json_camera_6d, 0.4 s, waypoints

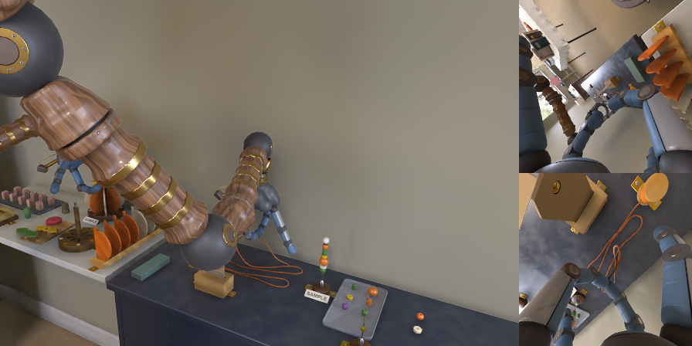R -11 191 1251, -3 93 36, 56 -28 78, 0, tips 0 -7 163, 118 0 176, 0 8 163, -124 0 174. L -466 38 1241, 61 76 -21, -64 63 44, 18, tips 0 19 163, 146 0 157, 0 -19 163, -146 0 158. Base. Camera 746, 3 -94 -35
{"right": {"position": [-0.011, 0.191, 1.251], "rotation": [-0.826, -0.223, 0.517, 0.563, -0.283, 0.777], "gripper": 0.000, "thumb": [0.000, -0.007, 0.163], "index": [0.118, 0.000, 0.176], "middle": [0.000, 0.008, 0.163], "ring": [-0.124, 0.000, 0.174]}, "left": {"position": [-0.466, 0.038, 1.241], "rotation": [-0.464, 0.134, -0.876, -0.640, 0.634, 0.435], "gripper": 0.018, "thumb": [0.000, 0.019, 0.163], "index": [0.146, 0.000, 0.157], "middle": [0.000, -0.019, 0.163], "ring": [-0.146, 0.000, 0.158]}, "base": [0.000, 0.000, 0.000]}

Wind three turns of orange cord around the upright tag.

{"right": {"position": [0.031, 0.177, 1.158], "rotation": [-0.640, -0.288, 0.713, 0.768, -0.199, 0.609], "gripper": 0.000, "thumb": [0.000, -0.001, 0.159], "index": [0.116, 0.000, 0.177], "middle": [0.000, 0.000, 0.157], "ring": [-0.129, 0.000, 0.171]}, "left": {"position": [-0.466, 0.038, 1.241], "rotation": [-0.463, 0.134, -0.876, -0.640, 0.632, 0.436], "gripper": 0.018, "thumb": [0.000, 0.019, 0.163], "index": [0.146, 0.000, 0.157], "middle": [0.000, -0.019, 0.163], "ring": [-0.147, 0.000, 0.157]}, "base": [0.000, 0.000, 0.000]}
